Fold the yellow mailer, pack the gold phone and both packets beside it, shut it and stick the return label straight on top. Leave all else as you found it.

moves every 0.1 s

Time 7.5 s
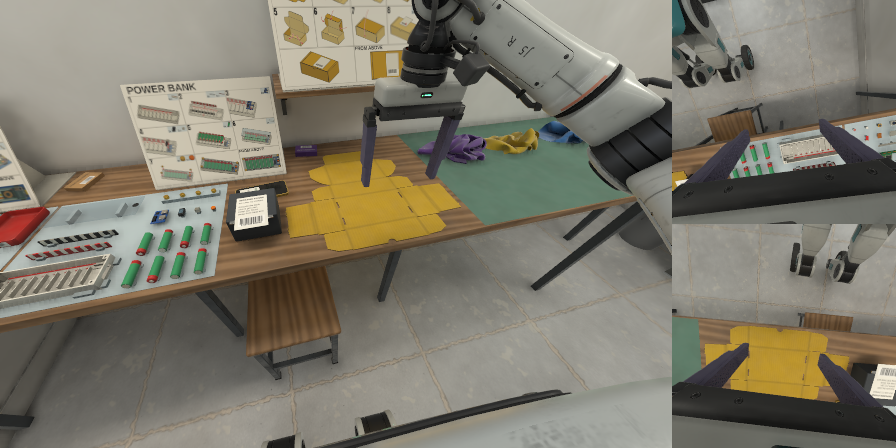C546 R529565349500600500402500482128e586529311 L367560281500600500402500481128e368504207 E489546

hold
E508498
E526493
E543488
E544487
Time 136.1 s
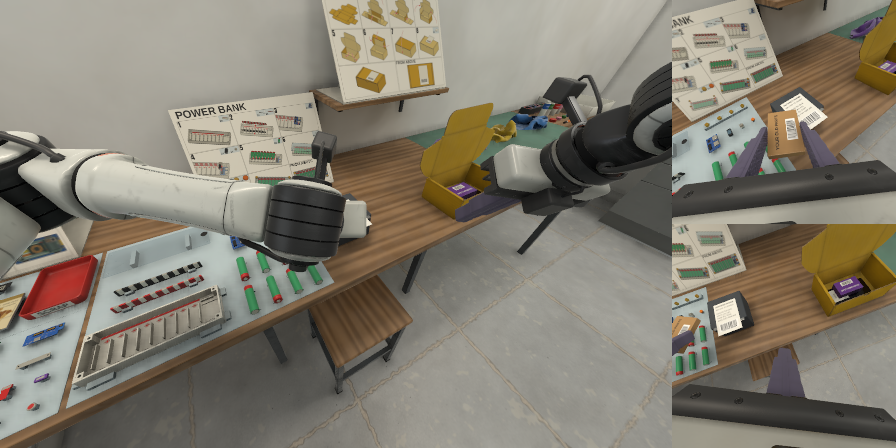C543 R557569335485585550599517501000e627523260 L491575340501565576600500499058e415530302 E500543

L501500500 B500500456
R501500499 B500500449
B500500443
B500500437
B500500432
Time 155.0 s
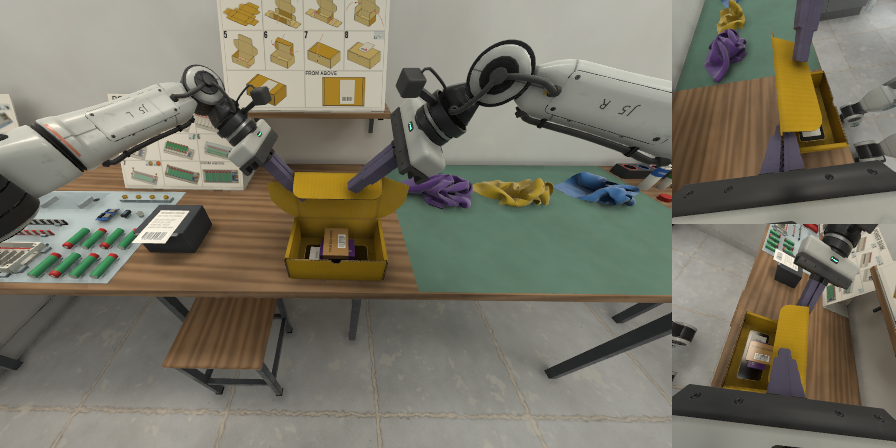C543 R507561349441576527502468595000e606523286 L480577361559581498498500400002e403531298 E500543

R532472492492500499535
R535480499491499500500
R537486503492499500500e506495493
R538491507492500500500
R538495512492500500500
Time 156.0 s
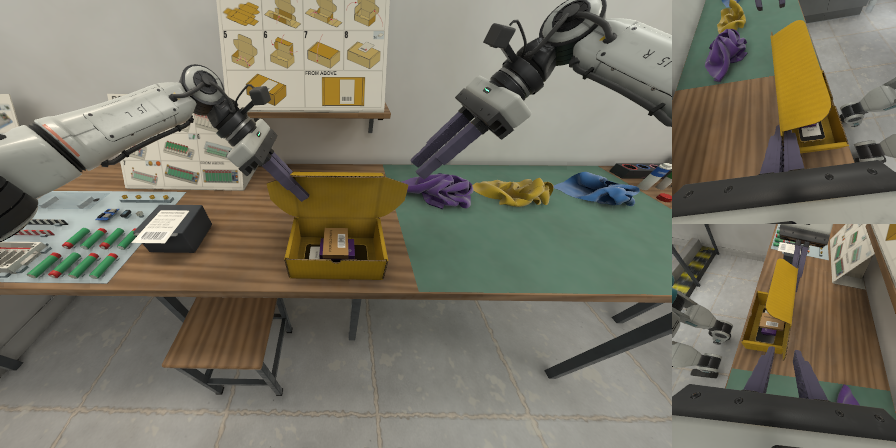C543 R540558359441580501501499600035e603523289 L480577361559581499498500400002e403531298 E500543

R501506505499501499500
R500500501
hold
hold
hold
L500500500500500500533
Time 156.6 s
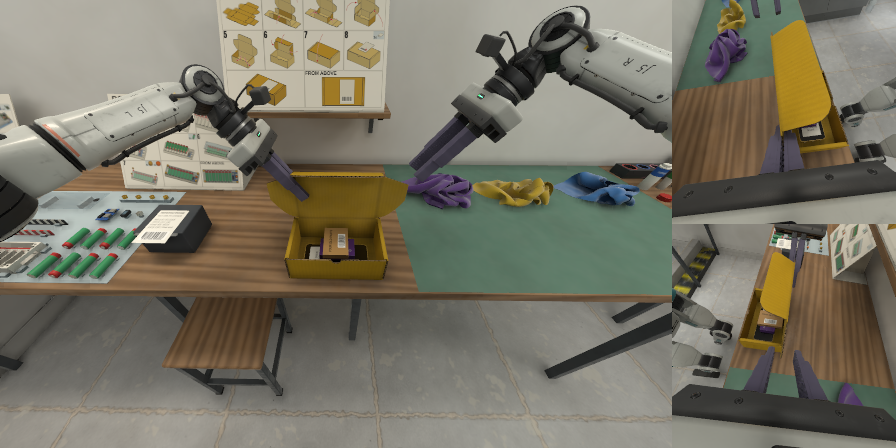C543 R540560360441581501502500600035e601524290 L480577361559581499498500400002e403531298 E500543

hold
hold
hold
hold
hold
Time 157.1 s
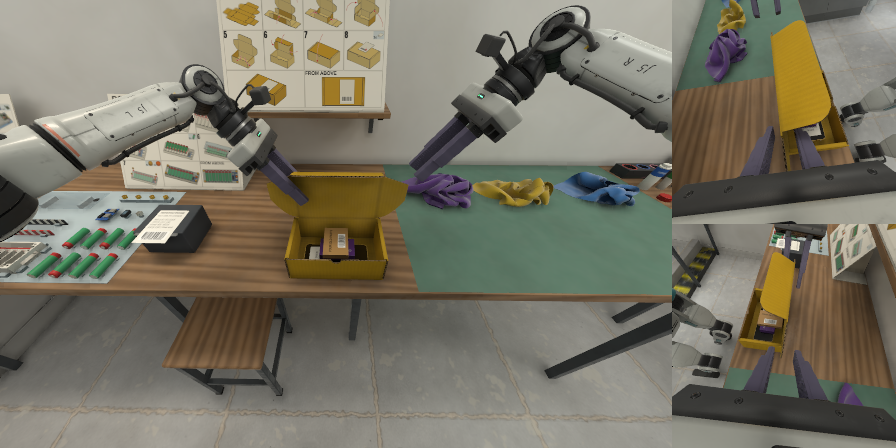C543 R540560360441581501502500600035e601524290 L480577361559581499498500400035e403531298 E500543

R496505499 L495499500
R490514499 L487498500
R486520499 L481497500
R484521499 L480496500
R484521499500501500500 L480496500500501500500
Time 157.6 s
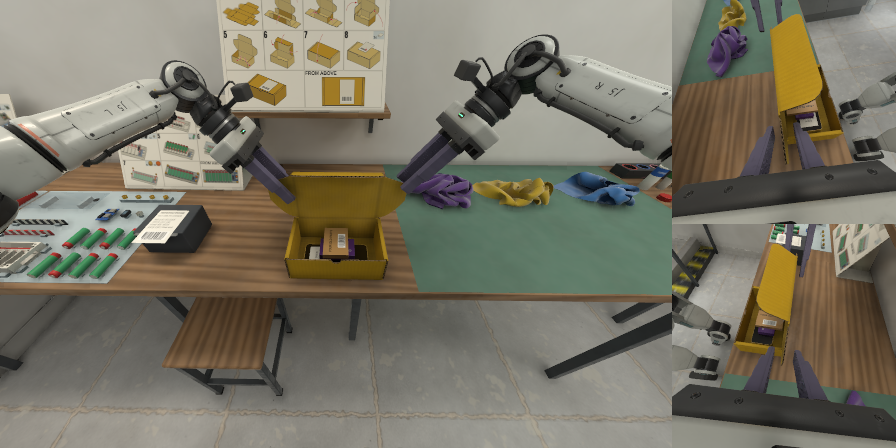C543 R534569360441581501502500600035e601527291 L472575361559581499498500400035e399531296 E500543

R485521499 L480497501
R489516499 L484498501
R494508500 L493499500
hold
hold
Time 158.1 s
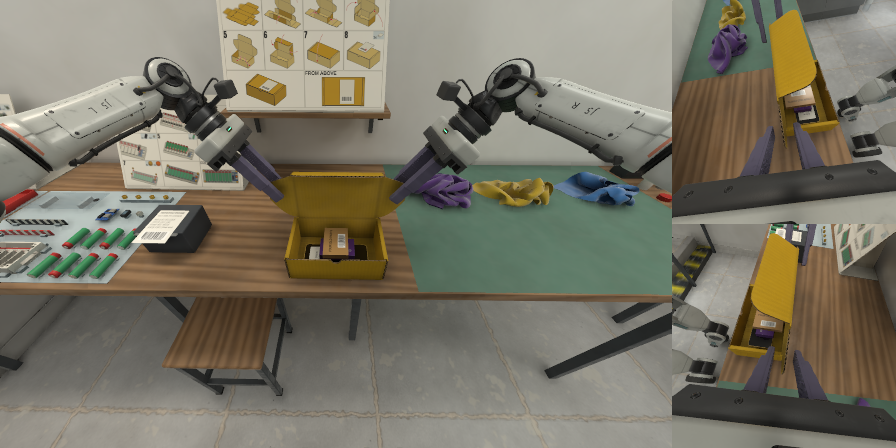C543 R530574360441581502503500600035e601530291 L466574362559581498497500400035e397531295 E500543

R501499500500500500465 L500500500500500501465
hold
hold
R500500500
hold
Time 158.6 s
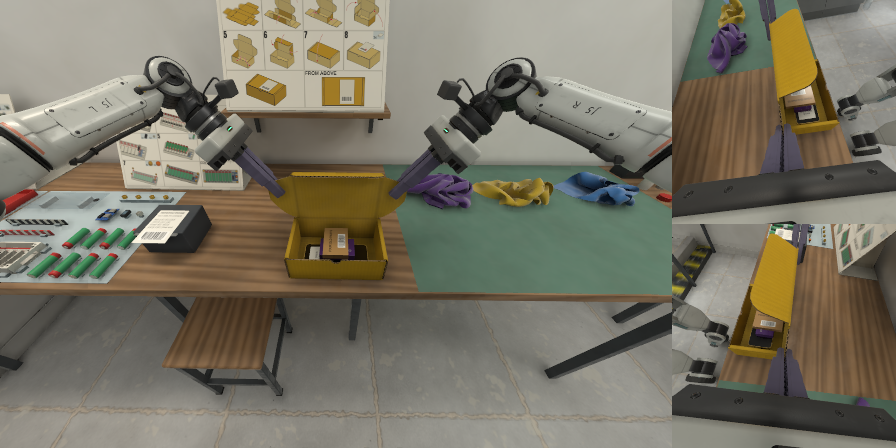C543 R530574360441581502503500600002e601530291 L466574362558581498497500400002e397531295 E500543

hold
hold
hold
R499501499511500500500 L500501499511500499500
R499503498522500499500e532499475 L499502498522500499500
R499505496528500499500 L499505495528499499500
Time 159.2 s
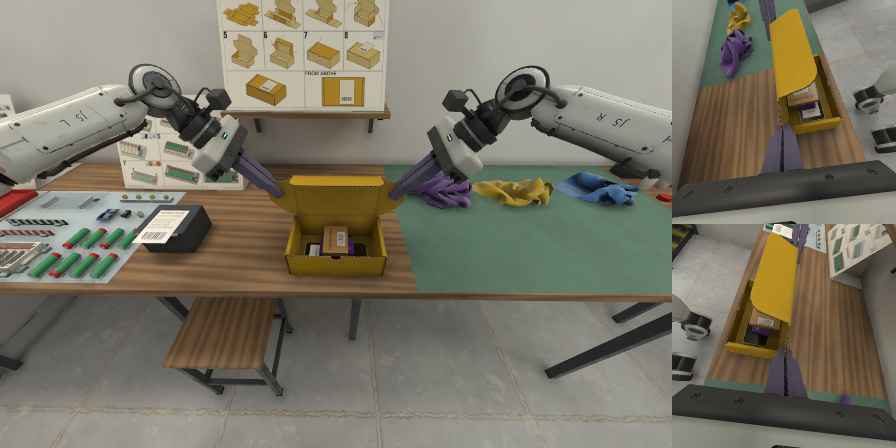C543 R530575359442579519503478598002e608530286 L466575361559579516497522402002e389532290 E500543

R500507496531499499500 L499507495530499499500
R500510496531499500500 L499510495531500499500
R500512497531499500500 L499512496531500500500
R500513498528499500500 L499513497528500500500
R501512499524498500500 L499512498524500500500
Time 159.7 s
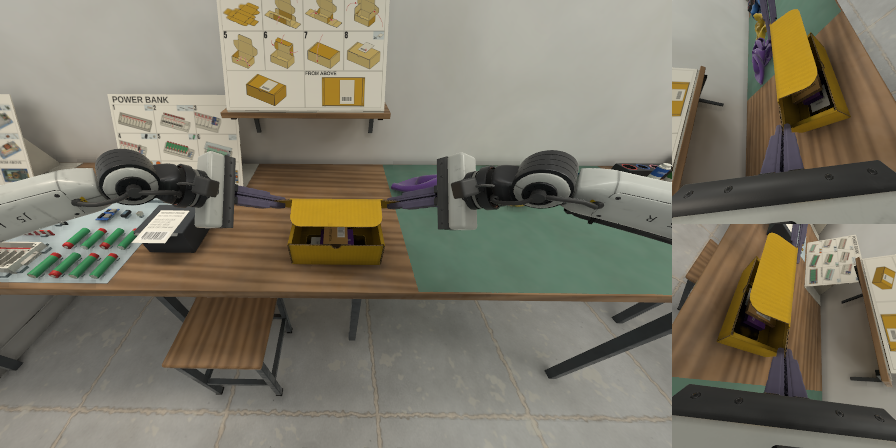C543 R529580358443557560502429570002e623536269 L466580359559557557499572430002e371539270 E500543

R500512500522498500500e508524483 L499512500522500500500
R500512501521499500500e505533485 L499512501520501500500e495528484
R500512502520499500500e502539484 L499512502519501500500e498535485
R500511504518498500500e499538486 L500511503518500499500e501537485
R500510508515499502500e496537488 L500510507515500498500e505537488
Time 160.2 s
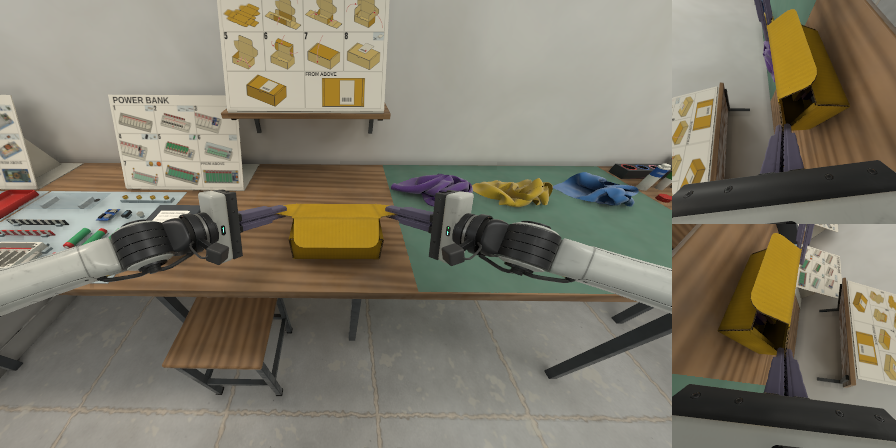C543 R529585358443534575496408539002e625552261 L466585359559534574496592461003e369554262 E500543

R500507512e495528494 L500507511507499496500e506527494
R500501513494501505500e497502506 L500502512494498495500e504503506
R501496512485501505500e498483514 L500497512485498495500e502483515
R501493513480502505500e496477517 L499493512480498495500e504476520
R501491512477503505500 L499491512477497495500
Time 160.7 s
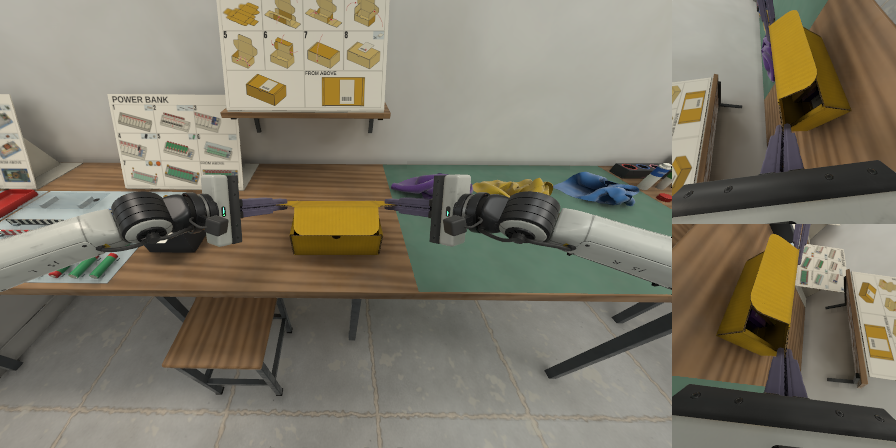C543 R529582363442546567501418557002e624549265 L466582363559546566500582443002e370550266 E500543

R501490511476504505500 L499490511475496495500
R501491511474507506500 L499491511473494494500
R501492511472511508500 L500492512472490492500
R500494510473515510500 L500494510473484490500
R500495509475520510500 L501496509475480490500
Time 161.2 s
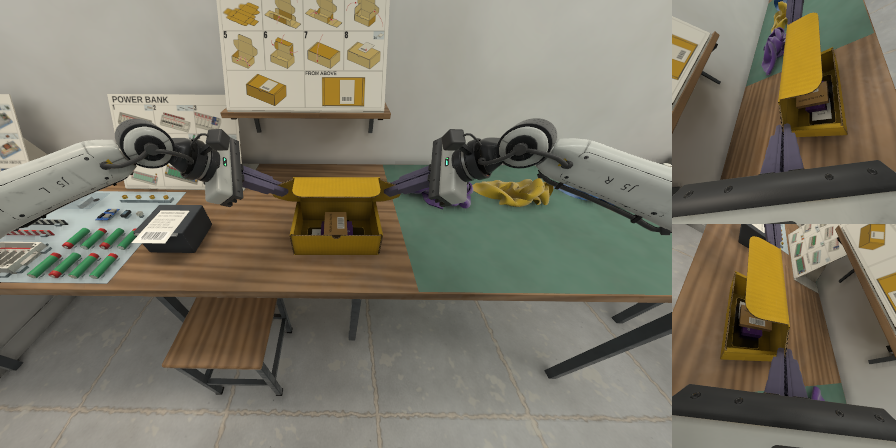C543 R529576368443566549525457587002e616541277 L466577369558566548524543413002e378543279 E500543

R499497508476524509500 L502497508476476491500
R498497507478526508500e486484516 L502497507477473493500
R497499505481528506500 L503498505481472494500e513484514
R496500502485529504500 L504500503485471496500
R495500501489530503500 L505500501489470497500
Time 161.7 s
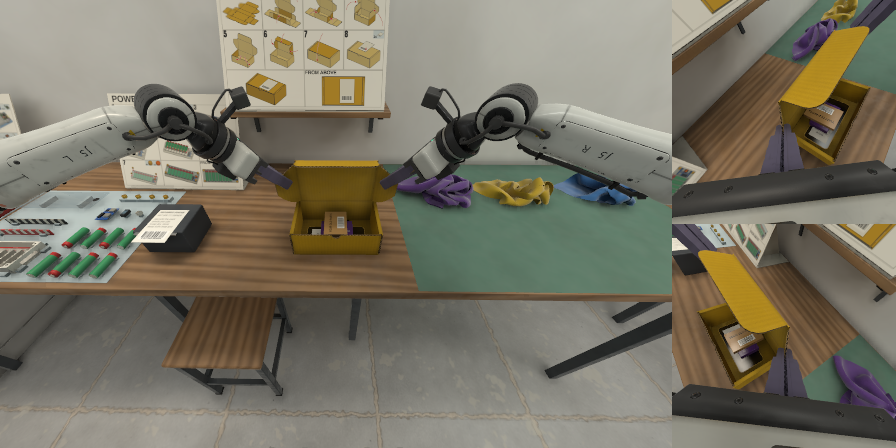C543 R527574371459576551571492570002e609534285 L468574371543575550570508429002e385536286 E500543

R494501499492529502500 L505501499491471498500
R494501498495527502500 L505502498495473499500
R494502497498524501500 L505502497498475499500
R495503496500522501500 L505503496500478499500
R495503495502520501500 L504504496502480499500
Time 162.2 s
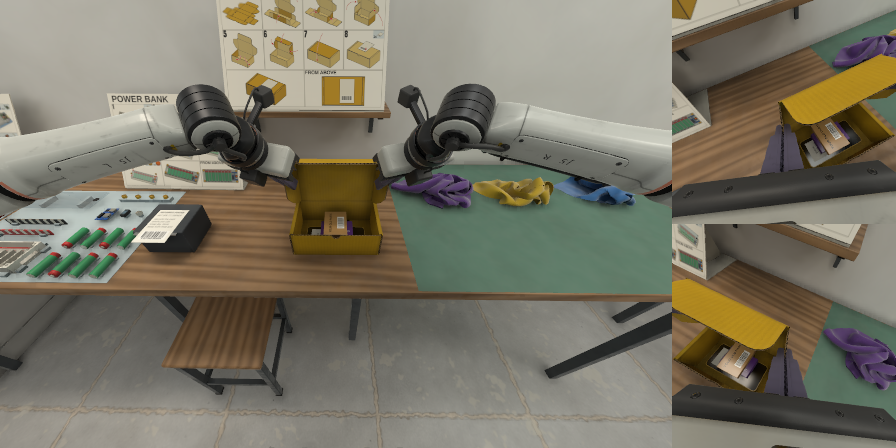C543 R524574370483575563596498528002e602529291 L471574370518575563595503470002e392532292 E500543

R495504494505518502500 L504505495504482498500
R496505494507515502500 L503506494506484498500
R496507493508513502500e489499507 L503507493508486498500e510500506
R497508493510512502500e489500507 L502508493510488498500e509501505
R497509493511509502500 L502508492511491498500
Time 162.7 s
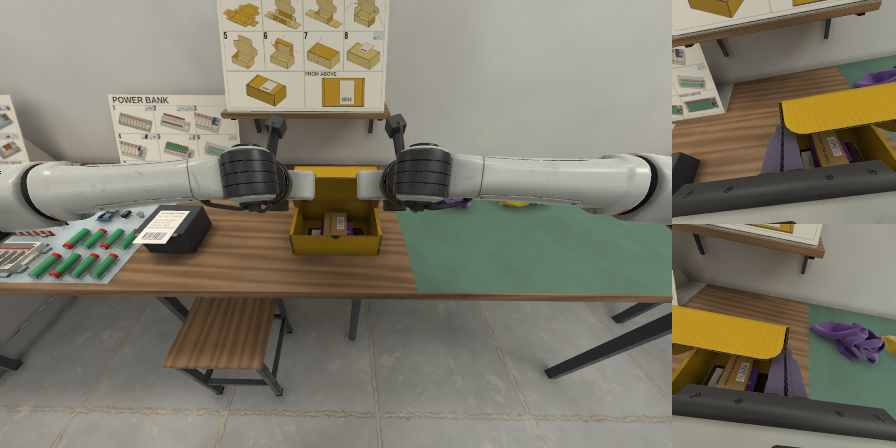C543 R522577366500560580600499501002e596531295 L473577366502560580600500497002e398534296 E500543

R498509493512506502500 L501509492511493498500
R499510493512504501500 L501510493512496499500
R499510493512502501500e497512502 L501510493512498500500e504510502
R499509494510500500500e495497503 L501508494510500500500e506488505
R496509494507498499500e484469506 L504508494507502501500e518457508
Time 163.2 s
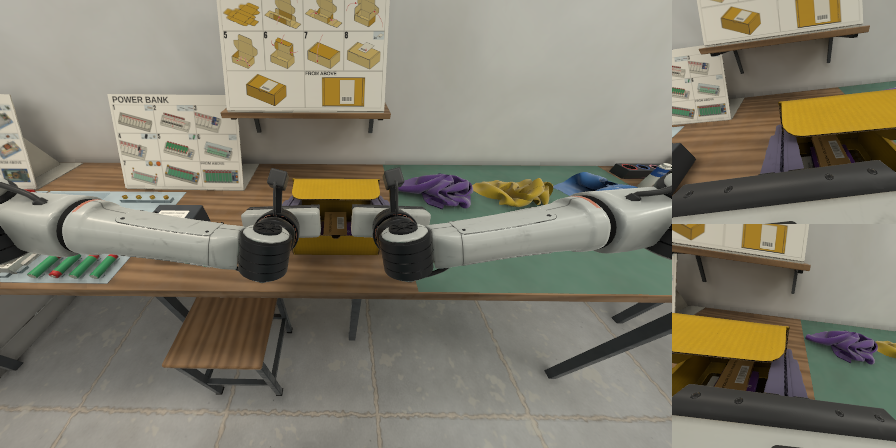C543 R522580362503537593600502496002e593536297 L474580363499537593600498502002e401538297 E500543

R497508495506498499500e470442508 L503508495506502501500e533434509
R498509495506497499500e454434506 L502508495506503502500e548431506
R500507497505497498500e452446502 L500507497505503502500e550445501
R500505499e471471499 L500504499e531470498
R500503500e491489498 L500502500498500501500
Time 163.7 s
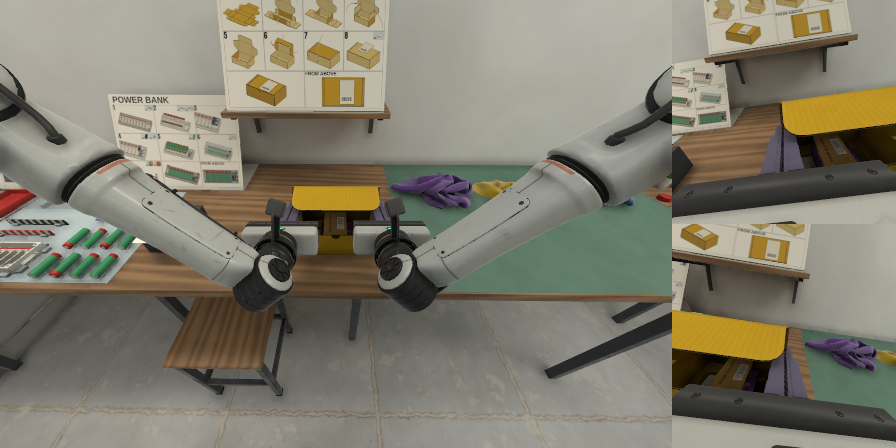C543 R522582361501526596600500499002e574511299 L473582361501526596600500499002e421510300 E500543

R500503500498500500500
hold
R500503500499500500522 L500503500498500500522
hold
hold
hold
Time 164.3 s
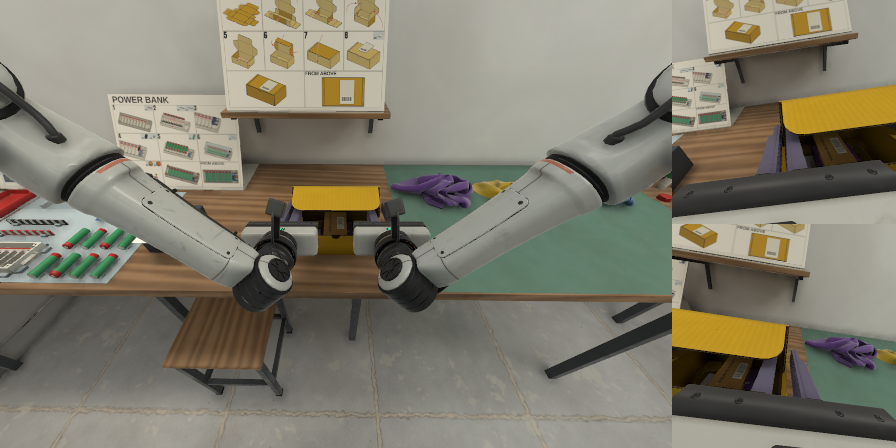C543 R522583361501527596600500499024e573510299 L473583361501527596600500499018e422510300 E500543

L500501500
hold
R500499496498500500500 L500499496498500500500
R501498485492500500500 L499498486492500500500
R503496476486500500500 L497496476486500500500
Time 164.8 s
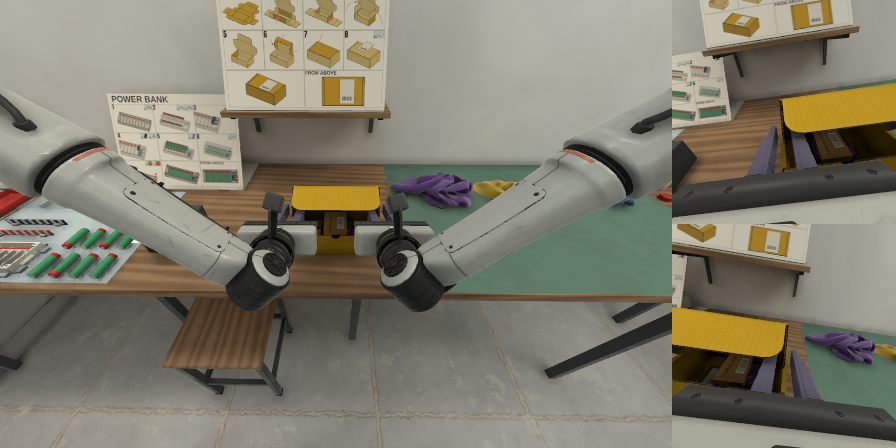C543 R522582356501535594600500499024e575508298 L473582357501536593600500499024e419507298 E500543

R504495472484500500500e517474484 L496495472484500501500e485475484
R507495474486500500500e518476482 L492495477484500499500e478475480
R518493483491500500500 L478493492483502495500e452481467
R524487491495500500500e539494479 L470490509482504491500e432496460
R518476495497500500500e537495478 L478489526482504489500e441512469
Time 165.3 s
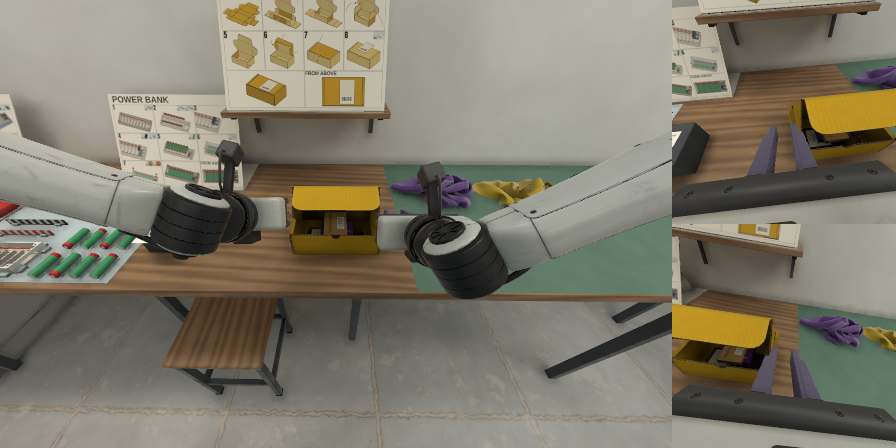C543 R531577346501552585600500499024e589498288 L463578353509563577599490497024e398498284 E500543

R509469497497500500476e523487477 L489488538483504489476e465520485
R500466498497500500500e509480479 L497490543483505489500e486519500
R490468498497500500500e497480486 L504492542483505489500e504514512
R479476499e484483496 L514495539483505489500e518514523
R471485499498500500500e473486505 L525499532483505489500
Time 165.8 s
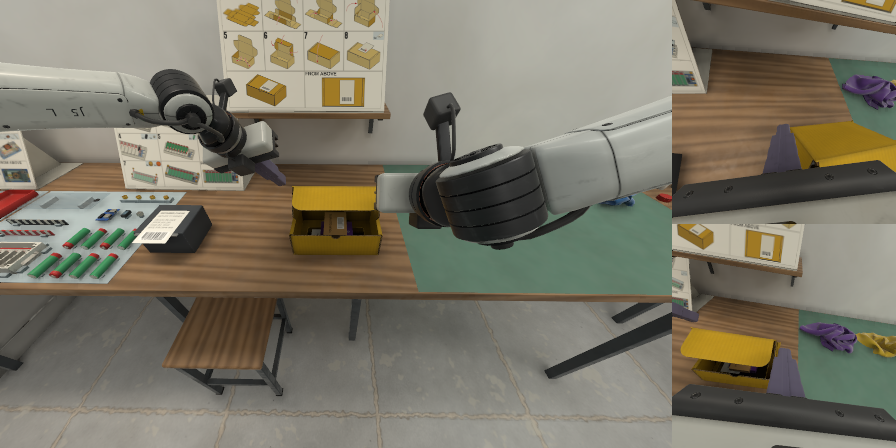C543 R525561345500556583600500499000e592489279 L466573375530581551595468495000e393507285 E500543

R466493499497500500500e467490510 L535505520483505489500
R464498499497500500500e465494512 L542510508484504490500
R464503499498500500500e464498513 L544512502487504492500
R464504499498500500500e465500512 L544512499490503494500
R464505499497500500500e466502511 L543512497
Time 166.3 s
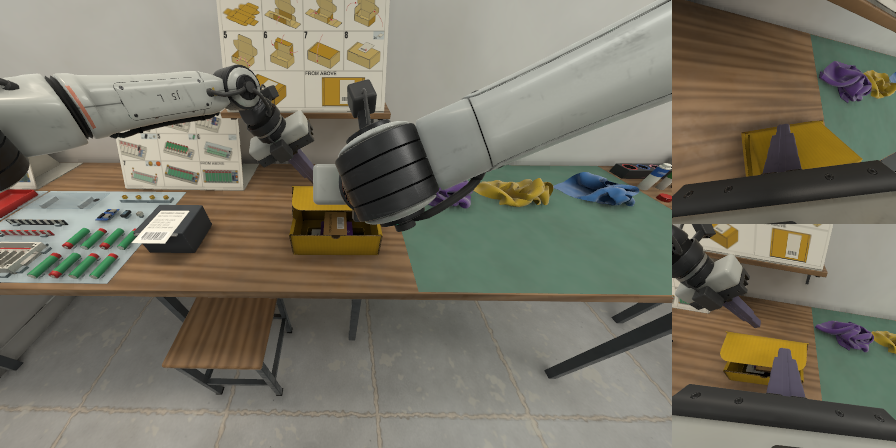C543 R505561344501560580600500499000e573486285 L489579378545585527588453499000e412517299 E500543

R468504499e471503508 L537511497
R482503499e485502504 L520506498
Re498500501
L500499500
L500500500
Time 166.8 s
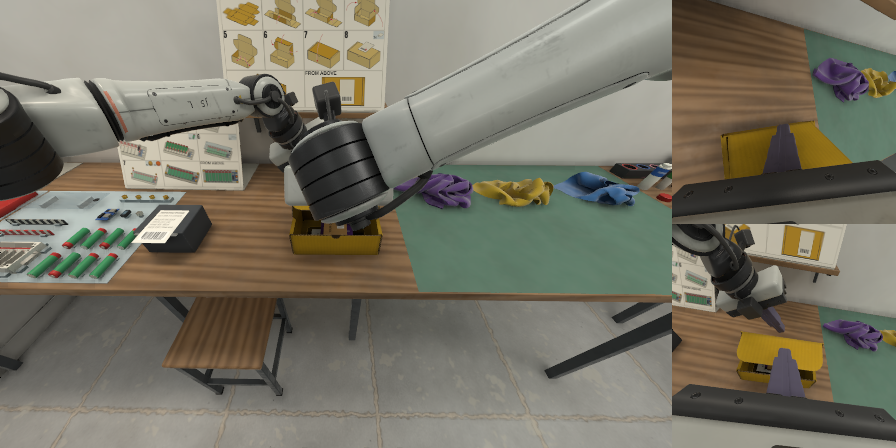C543 R499562344501561579600500499000e565487287 L497581378545585527588453499000e418518302 E500543

R500501502 L500501499
R499503507 L500505493
R499509510 L499507490
R499520506 L499504493
R500528501 L500501496
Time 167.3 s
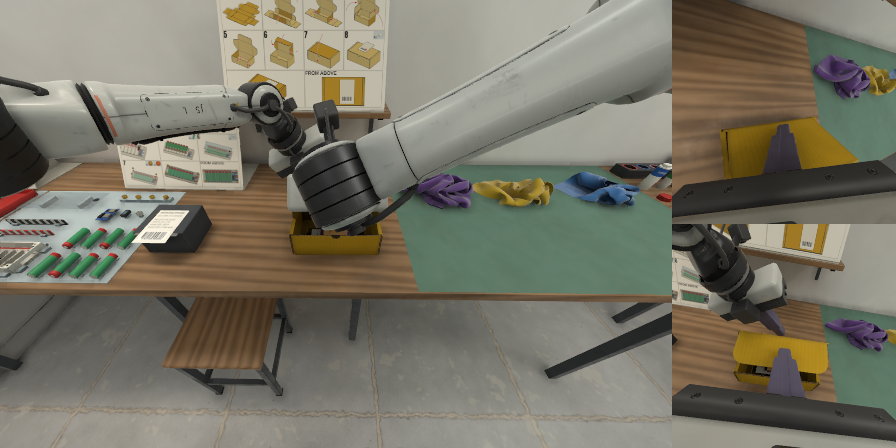C543 R498568347501561579600500499000e564490290 L496582375545585528588453499000e416517301 E500543

R500526502e494511509 L500502497
R500521504e495509507 L500502498
R500519505499500500500e496509506 L500502497
R500518505e497509506 L500502497
R500515504 L500502497
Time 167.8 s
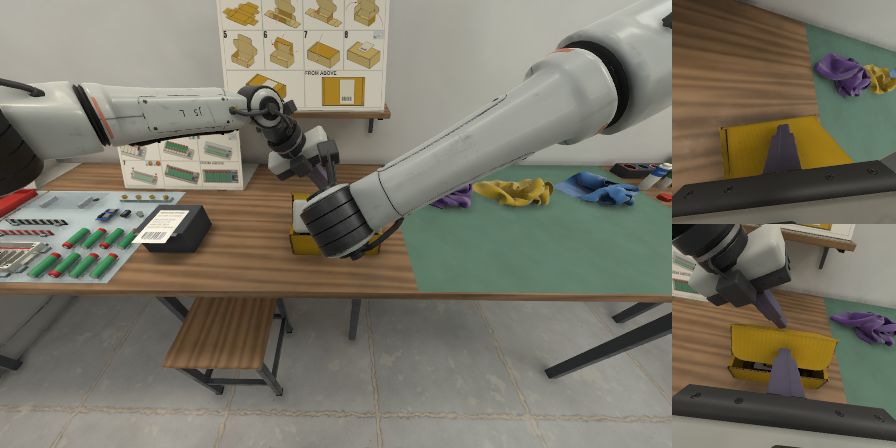C543 R498579349501562579600500499000e561496294 L496583374545585528588453499000e415517300 E500543

R500513502 L500501497
R500513502 L500502496
R500511502 L500502497
L500502498
hold
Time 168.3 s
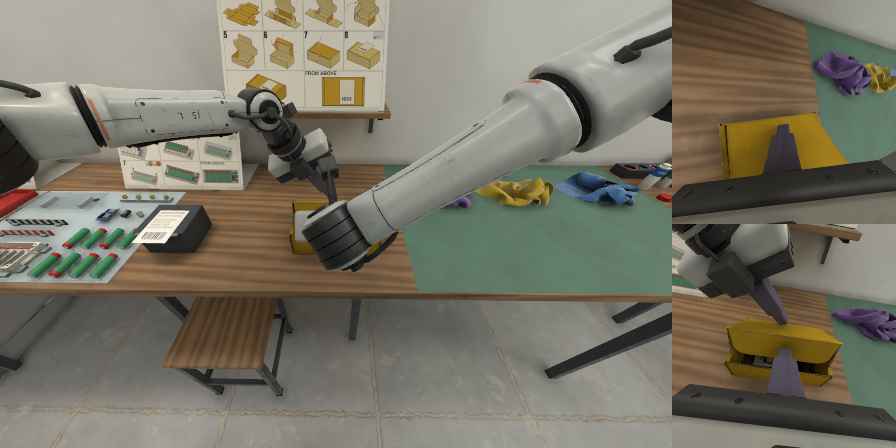C543 R498584349501562579600500499000e559499296 L496584372545585528588453499000e414517300 E500543

hold
R501503499 L500501497
R502506497 L501502495
R502508497 L501503494
R501507498 L500504495
R501506498500500500500 L500504496
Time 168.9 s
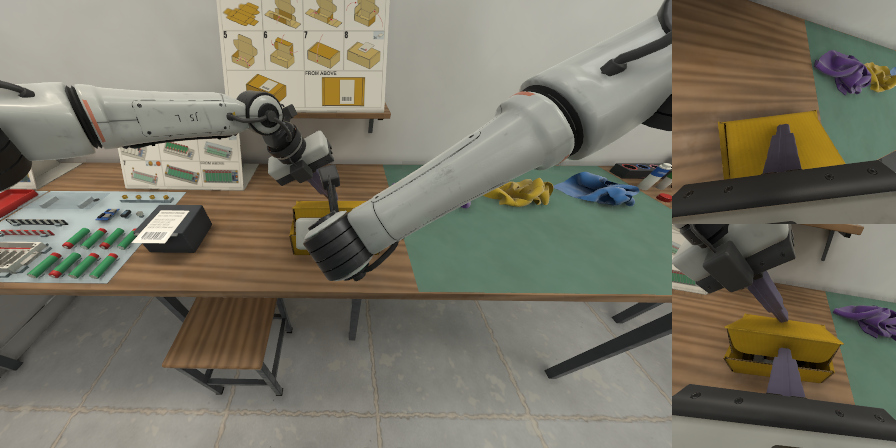C543 R498586348501562579600500499000e559501297 L496585371545585528588453499000e413517300 E500543

R501506497 L500505495
R501505497 L500505495
R501503497 L500506495
R500502496 L500508495
R500502496 L500509494
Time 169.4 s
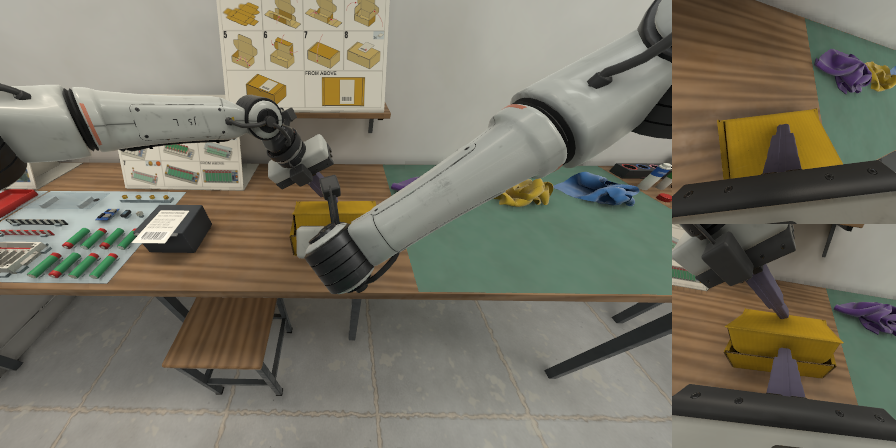C543 R499589345501562579600500499000e558502297 L497586370545584529588453499000e412517299 E500543

hold
hold
hold
R506486493e506486493 L500509495
R512475488499500501500 L501512493
